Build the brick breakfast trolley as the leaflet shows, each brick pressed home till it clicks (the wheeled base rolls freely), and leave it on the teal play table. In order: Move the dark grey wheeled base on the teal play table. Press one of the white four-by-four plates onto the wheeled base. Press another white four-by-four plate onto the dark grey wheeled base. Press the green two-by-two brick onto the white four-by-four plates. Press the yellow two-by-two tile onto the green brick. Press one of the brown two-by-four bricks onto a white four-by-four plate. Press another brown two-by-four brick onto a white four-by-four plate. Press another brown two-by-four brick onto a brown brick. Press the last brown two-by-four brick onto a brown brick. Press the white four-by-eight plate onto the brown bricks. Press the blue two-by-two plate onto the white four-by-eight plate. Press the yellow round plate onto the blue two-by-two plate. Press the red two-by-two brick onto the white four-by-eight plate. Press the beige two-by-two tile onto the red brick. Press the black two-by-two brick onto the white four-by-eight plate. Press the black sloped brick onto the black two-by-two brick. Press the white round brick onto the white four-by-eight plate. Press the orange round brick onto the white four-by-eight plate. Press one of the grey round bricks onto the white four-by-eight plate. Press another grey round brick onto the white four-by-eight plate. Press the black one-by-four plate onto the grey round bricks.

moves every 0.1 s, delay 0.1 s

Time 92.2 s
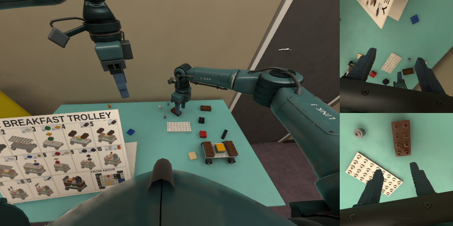C546 R511611367500600499565501576047e564544315 L465549324500600500465500594067e400502286 E497546

R491511522501507500500
R496513511
R499509504
R500504501
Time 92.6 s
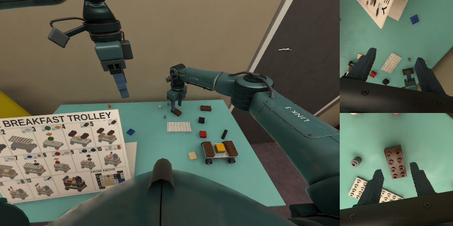C546 R509615373500600499569500572047e555547315 L465549324500600500465500594067e400502286 E497546

hold
hold
R501507499
R500514499
R500517499
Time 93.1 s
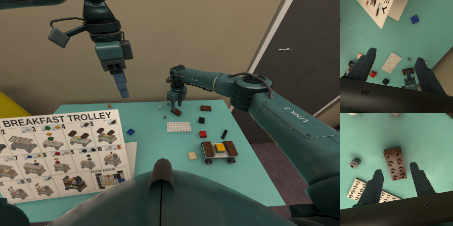C546 R509617373500600500569500572047e555549315 L465549324500600500465500594067e400502286 E497546

R500515499
R500511499
R500507500
R500504500
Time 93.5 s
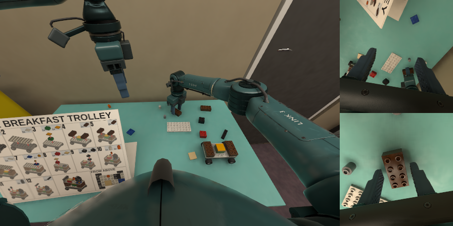C546 R509623373500600500569500572047e554551315 L465549324500600500465500594067e400502286 E497546

hold
hold
R501500500500500500460
R501500500500500500460
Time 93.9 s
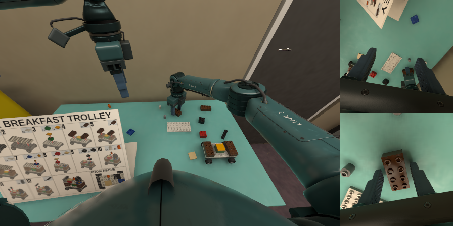C546 R509624373500600500569500572047e554552315 L465549324500600500465500594067e400502286 E497546

R500500501500500500460
R500500501500500500467
hold
R500500499
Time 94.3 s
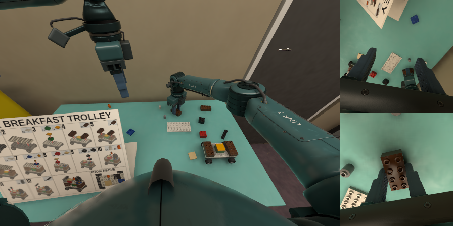C546 R509624373500600500569500572031e553552315 L465549324500600500465500594067e400502286 E497546

hold
hold
hold
R500488501
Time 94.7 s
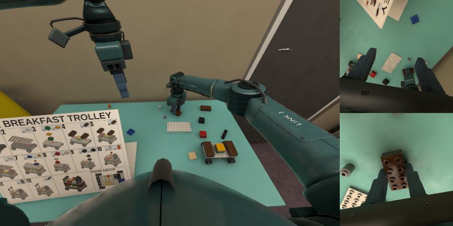C546 R509624373500600500569500572031e554552315 L465549324500600500465500594067e400502286 E497546

R501476499500501500500
R509470490500505500500
R518473478500509500500
R528479468500512500500e556479494
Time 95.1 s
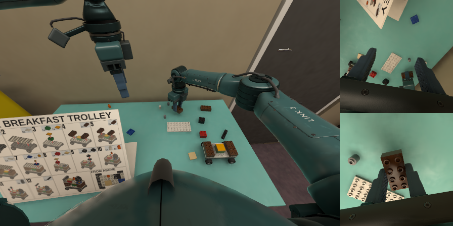C546 R513613368500600501574499567031e564545315 L465549324500600500465500594067e400502286 E497546

R533486461500514500500
R535491458499514500500
R535493458499514500500
R536494458499514500500
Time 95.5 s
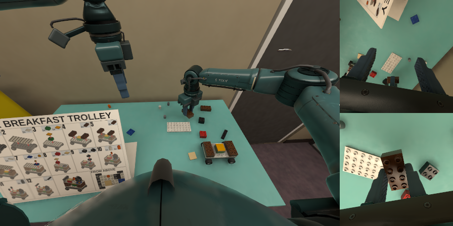C546 R527608352500600501586499552031e588539309 L465549324500600500465500594067e400502286 E497546

R536494458499514500500
R536494458499514500500
R536495458499514500500
R536495458499515500500
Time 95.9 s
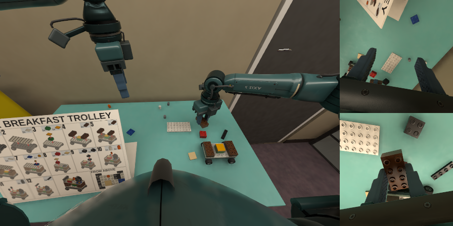C546 R542606334500600501594500533031e607537297 L465549324500600500465500594067e400502286 E497546

R535494458499515500500
R535495458499514500500
R534496460499513499500
R530498465499511499500
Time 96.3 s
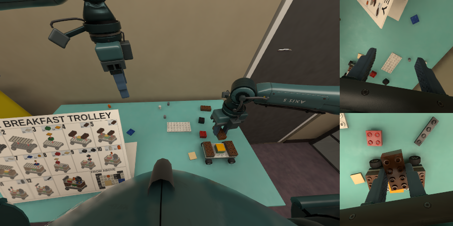C546 R555604319500600501599500515031e618537285 L465549324500600500465500594067e400502286 E497546

R524500471499509500500
R517506481499506500500
R509510490
R503508496
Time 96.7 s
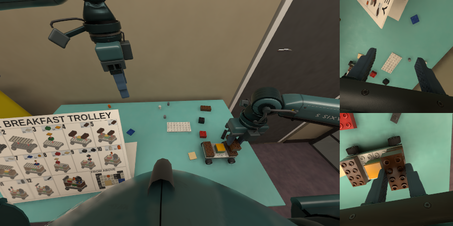C546 R564605308500600500600500504031e627539270 L465549324500600500465500594067e400502286 E497546

hold
hold
hold
R500503500
R500506499
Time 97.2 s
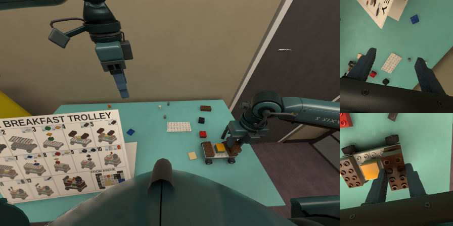C546 R564606308500600500600500504031e628539269 L465549324500600500465500594067e400502286 E497546

R500505499
R500502500
hold
hold
hold
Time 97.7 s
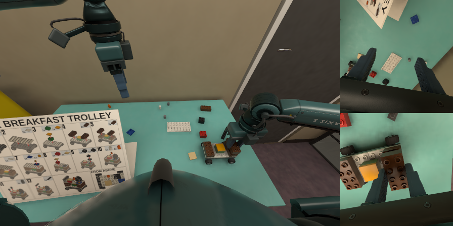C546 R564608307500600500600500504031e628540269 L465549324500600500465500594067e400502286 E497546

R500502500
R500504500
R500507500e500498501 Le500501500
R500508500
R500511500
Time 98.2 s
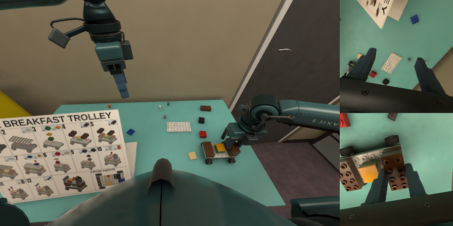C546 R564609308500600500600500504031e627539270 L465549324500600500465500594067e400502287 E497546

R501514500
hold
R502511500500501500500
hold
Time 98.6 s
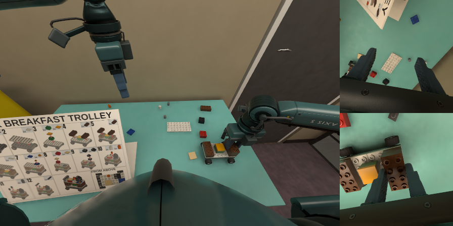C546 R564610308500600500600500504031e628539270 L465549324500600500465500594067e400502287 E497546

hold
hold
R501505500
R501501499499500500510
